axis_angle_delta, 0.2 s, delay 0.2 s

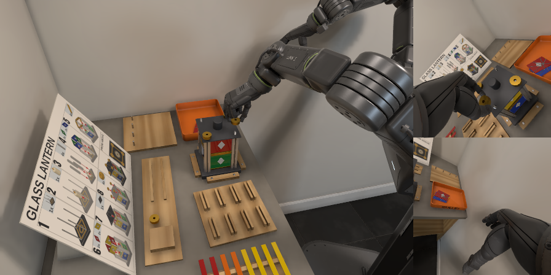R 400 -308 250, 0 0 -100, 95 -32 0, 81, tips 13 -10 103, 18 89 104, 3 90 105, -11 90 102, -24 88 86. L 536 10 199, 0 0 -100, -96 -28 0, 10, tips 13 -23 104, 13 -55 105, 5 -37 53, -9 -36 47, -18 -35 43. Base. Camera 450 691 695, 19 -75 -64, -97 -23 -1

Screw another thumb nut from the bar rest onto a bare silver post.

right position: -0.1 0.0 0.0; rotation: 0.58 -0.81 0.09 0.1
left position: -0.1 -0.1 -0.2; rotation: -0.66 0.34 0.67 0.2; gripper: 0.0; thumb: 0.1 -1.3 -0.4; index: 0.2 1.3 -0.4; middle: 0.0 0.0 0.0; ring: 0.0 0.0 0.0; little: 0.0 0.1 0.0
